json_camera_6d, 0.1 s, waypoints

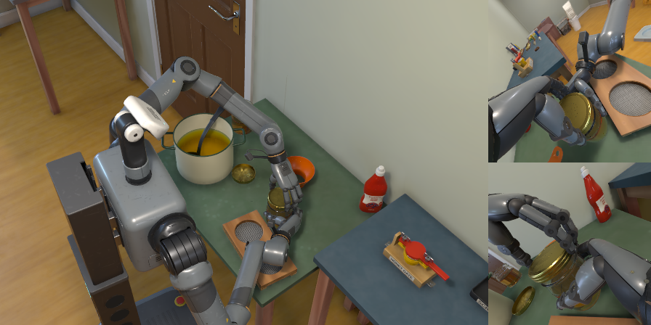R 123 162 1962, -38 -44 81, 92 -23 31, 83, tips 11 -1 124, 28 97 125, 6 99 125, -17 99 121. L 124 116 1918, -4 67 75, -57 -63 53, 82, tips 17 2 124, 28 -96 125, 6 -97 125, -17 -92 121. Base. Camera 1644, 1 -66 -75
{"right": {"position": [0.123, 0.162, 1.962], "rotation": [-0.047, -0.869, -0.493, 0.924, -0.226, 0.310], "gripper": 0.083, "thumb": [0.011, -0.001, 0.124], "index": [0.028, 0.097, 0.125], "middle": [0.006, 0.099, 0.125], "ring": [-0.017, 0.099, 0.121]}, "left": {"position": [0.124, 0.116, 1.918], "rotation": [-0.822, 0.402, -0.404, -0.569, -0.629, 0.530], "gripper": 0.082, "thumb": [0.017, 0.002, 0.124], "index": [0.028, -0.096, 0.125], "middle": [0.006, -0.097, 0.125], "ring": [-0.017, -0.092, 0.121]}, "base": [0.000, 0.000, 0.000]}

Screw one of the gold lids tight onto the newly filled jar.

{"right": {"position": [0.122, 0.161, 1.961], "rotation": [-0.047, -0.869, -0.493, 0.923, -0.226, 0.310], "gripper": 0.068, "thumb": [0.019, 0.045, 0.120], "index": [0.026, 0.072, 0.127], "middle": [0.006, 0.088, 0.125], "ring": [-0.017, 0.092, 0.122]}, "left": {"position": [0.124, 0.116, 1.917], "rotation": [-0.872, 0.338, -0.354, -0.488, -0.665, 0.566], "gripper": 0.068, "thumb": [0.020, -0.042, 0.120], "index": [0.026, -0.066, 0.124], "middle": [0.006, -0.083, 0.125], "ring": [-0.017, -0.092, 0.121]}, "base": [0.000, 0.000, 0.000]}
